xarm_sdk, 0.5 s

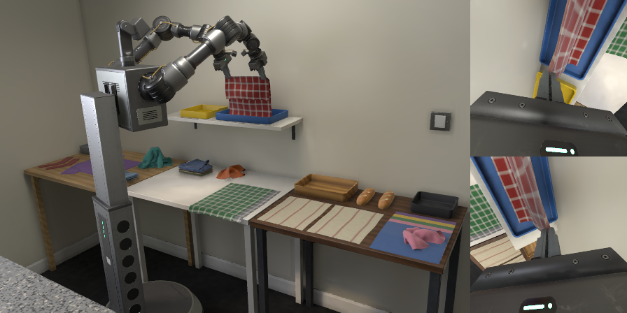R 715 -170 1401, 47 15 -87, 83 27 49, 2. L 646 45 1400, 46 16 -87, -83 -27 -49, 2. Base. Camera -759 -1875 1645, 57 77 -29, 79 -61 -6
right.set_servo_cartesian([715.1, -169.6, 1401.0, 150.6, 0.1, 108.0])
right.set_gripper_position(17)
left.set_servo_cartesian([645.9, 44.7, 1400.5, -150.6, 0.5, -71.8])
left.set_gripper_position(17)
base.move(0.0, 0.0, 0.0)

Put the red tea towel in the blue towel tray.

right.set_servo_cartesian([731.9, -164.1, 1382.8, 147.9, 0.2, 108.0])
right.set_gripper_position(0)
left.set_servo_cartesian([662.6, 49.8, 1382.3, -148.3, 0.1, -72.3])
left.set_gripper_position(0)
base.move(0.1, 0.0, 0.0)
